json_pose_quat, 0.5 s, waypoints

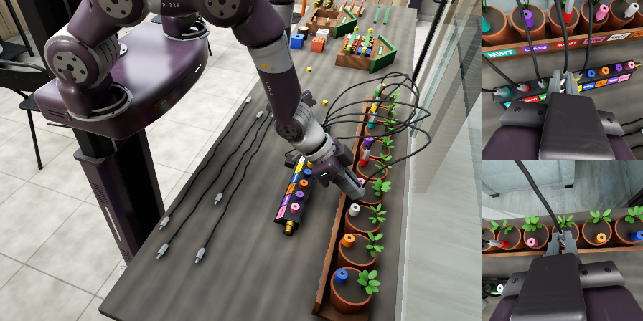R 605 -71 168, 70 6 -71, 9 -100 1, 13. L 468 159 113, 67 -26 -70, -36 -93 0, 13. Base. Camera 558 -637 742, -27 67 -69, 93 37 0
{"right": {"position": [0.605, -0.071, 0.168], "rotation": [0.011, -0.924, -0.046, -0.380], "gripper": 0.013}, "left": {"position": [0.468, 0.159, 0.113], "rotation": [0.072, 0.906, -0.170, 0.381], "gripper": 0.013}, "base": [0.000, 0.000, 0.000]}

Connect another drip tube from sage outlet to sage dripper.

{"right": {"position": [0.604, -0.072, 0.162], "rotation": [0.015, -0.922, -0.044, -0.383], "gripper": 0.000}, "left": {"position": [0.467, 0.159, 0.100], "rotation": [0.073, 0.906, -0.165, 0.383], "gripper": 0.000}}
